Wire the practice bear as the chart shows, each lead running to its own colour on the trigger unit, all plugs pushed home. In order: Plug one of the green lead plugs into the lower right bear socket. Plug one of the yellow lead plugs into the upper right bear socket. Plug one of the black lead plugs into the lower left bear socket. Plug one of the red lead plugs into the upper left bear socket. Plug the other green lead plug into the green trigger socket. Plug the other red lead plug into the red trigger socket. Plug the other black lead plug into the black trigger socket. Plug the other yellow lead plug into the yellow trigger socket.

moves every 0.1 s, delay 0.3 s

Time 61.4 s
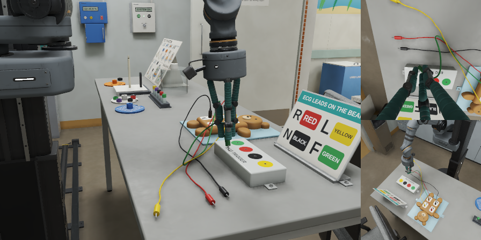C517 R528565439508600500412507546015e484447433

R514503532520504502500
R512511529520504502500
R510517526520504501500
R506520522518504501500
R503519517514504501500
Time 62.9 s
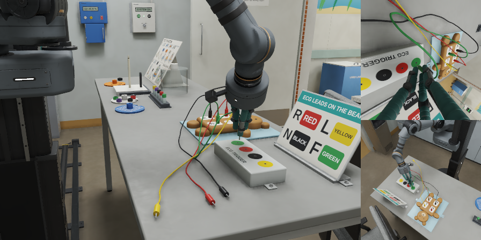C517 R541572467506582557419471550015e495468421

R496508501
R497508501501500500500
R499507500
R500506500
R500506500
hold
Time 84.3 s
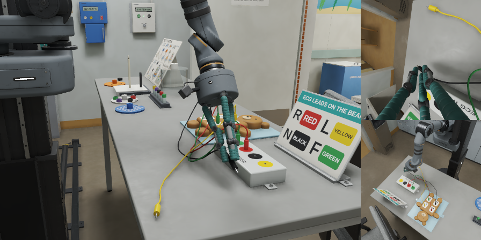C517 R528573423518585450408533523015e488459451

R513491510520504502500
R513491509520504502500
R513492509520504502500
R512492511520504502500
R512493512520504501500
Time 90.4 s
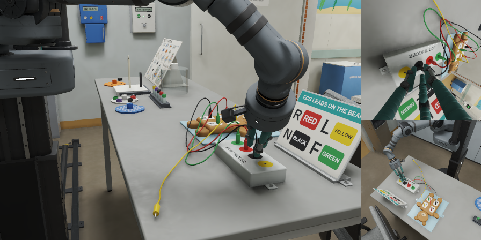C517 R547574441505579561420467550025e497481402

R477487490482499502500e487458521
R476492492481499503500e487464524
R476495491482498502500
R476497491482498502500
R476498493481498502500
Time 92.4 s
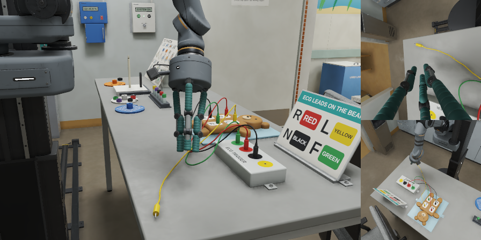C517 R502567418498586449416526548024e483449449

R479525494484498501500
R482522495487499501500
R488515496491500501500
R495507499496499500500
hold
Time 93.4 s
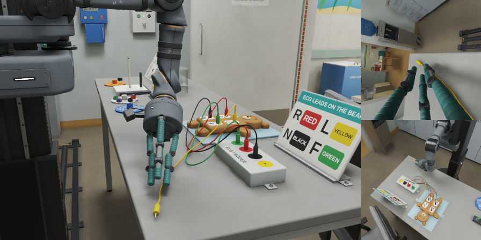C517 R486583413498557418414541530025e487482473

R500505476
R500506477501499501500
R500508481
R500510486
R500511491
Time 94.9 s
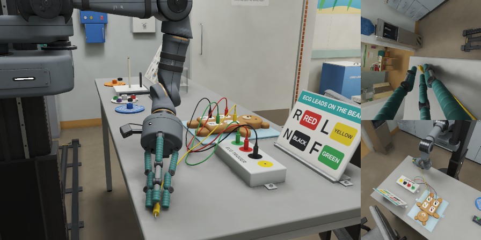C517 R487589400499557418414541530024e492488462

hold
hold
hold
hold
R504488500505500499500
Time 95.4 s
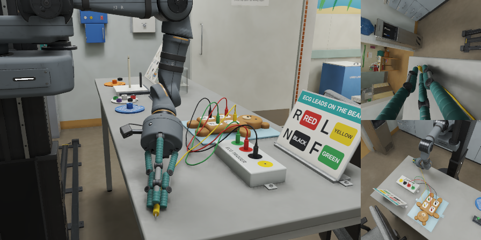C517 R486590400498558418414540530016e492488461

R509475501510500499500
R514468504514501499500
R519469507516501499500
R525475510518501500500
R529483510518502500500
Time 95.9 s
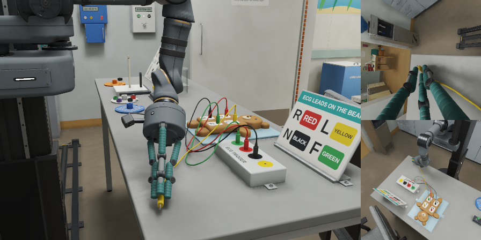C517 R489583400499566425414538534015e492478458

R532488511518502499500
R532491511518501499500
R533491512518501498500
R533491512519501498500
R533492512519501499500
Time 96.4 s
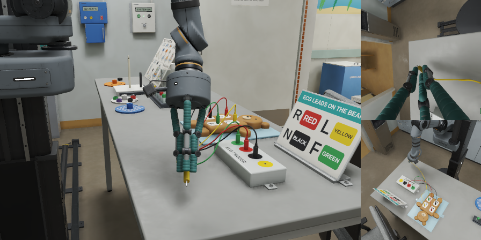C517 R504572406498587451416525547015e487453440

R533492512519501499500
R533492512519501498500
R533492513520500498500
R532493514520500498500
R532493514520501499500
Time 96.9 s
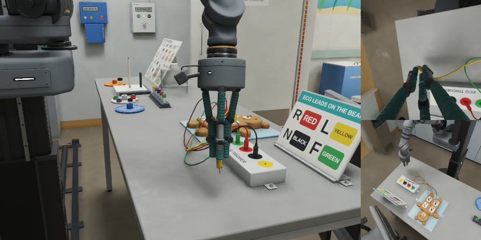C517 R522567413500598482417510555015e485448426

R532494514520501499500
R531495515520501498500
R528500516520501498500
R524505516520501498500
R519512518520501498500
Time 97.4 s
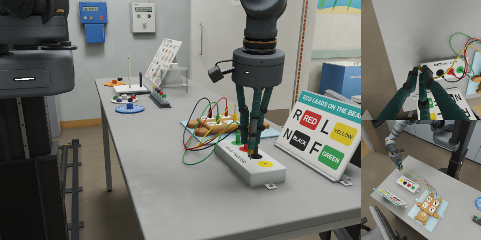C517 R540562419502599517418492557015e489455412

R514518519519501499500
R508521517517501499500
R503521514513501499500
R500514509508501500500
hold
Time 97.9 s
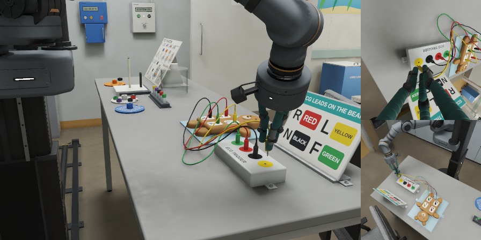C517 R551567428505587549418475552015e495474401

hold
hold
hold
R499500501500500500500
hold
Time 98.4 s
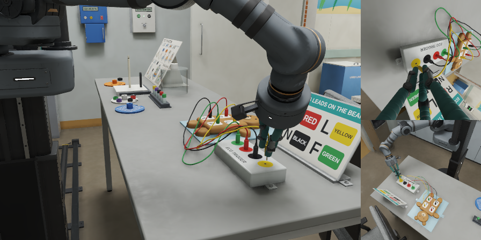C517 R551572431506582557419471550015e496483398

R500500500
hold
hold
R500505500501500502500
R500509501502500503500
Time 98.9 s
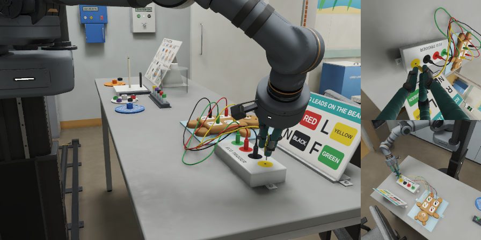C517 R551571431506582557418471550015e496483398

R501509501
R500507500
R500506500
R500507500
hold
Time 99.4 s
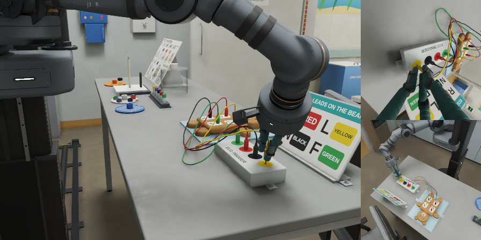C517 R551575431504581559419467549015e496489398

hold
hold
R500507500499500500500
R500512500498500501500
R499513500
R499513500
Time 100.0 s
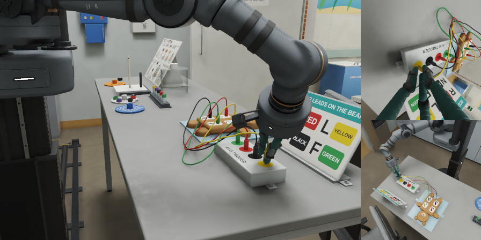C517 R551576431504580559419468549015e496491398

hold
R500511499
hold
hold
hold
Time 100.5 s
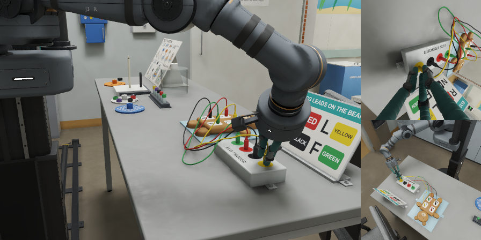C517 R551578431504580559419468550015e496493398

R500512500
hold
hold
R500506500
R500500500499500500500
R500499500
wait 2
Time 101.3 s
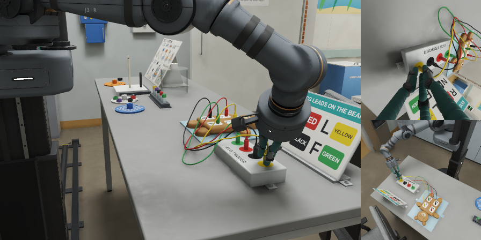C517 R551578431504580559419468550015e496493398

R500499500500500500510
R500499500500500500509
hold
R499500500
R499495496
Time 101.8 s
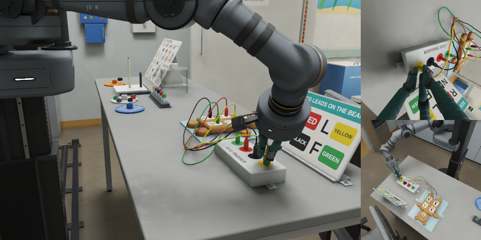C517 R551577431504581559420468550018e496491398

R499485488
R499475482
R498469480
R498464484
R499458490
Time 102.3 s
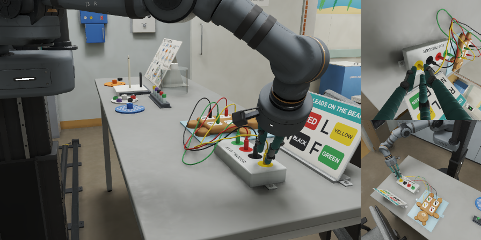C517 R551573428504581559419468550024e496489396

R499457494
R499461498
R499472500
R500487501
hold
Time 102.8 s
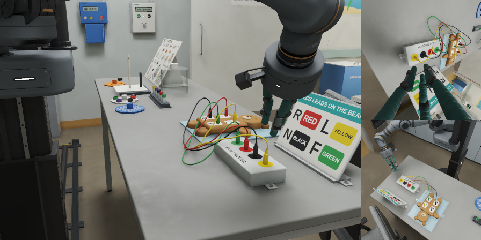C517 R551552421505581559420468550025e493475392

hold
hold
hold
R500500500500500500540
R500500500500500501540
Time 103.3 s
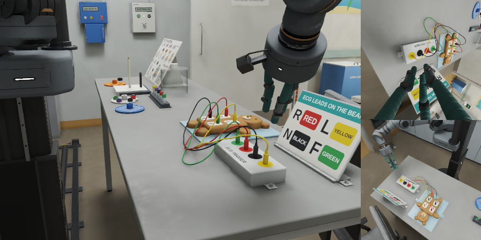C517 R551547422504581559419468550025e492472392

R500500500500500501540
R500501500500500500539
hold
hold
hold
hold
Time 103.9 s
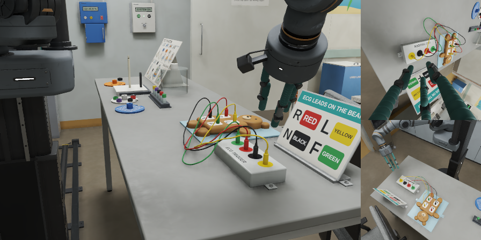C517 R551547422504581559420467550048e492473392

hold
hold
hold
hold
hold
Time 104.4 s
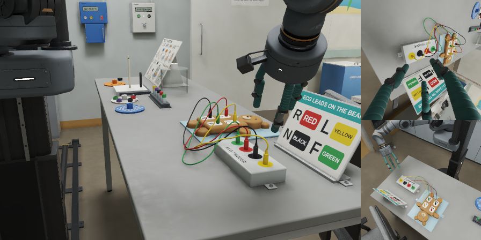C517 R551547422504581559420467550070e492473392

hold
hold
hold
hold
hold
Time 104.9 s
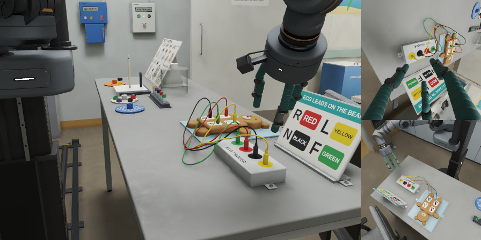C517 R551547422504581559420467550070e492473392

done
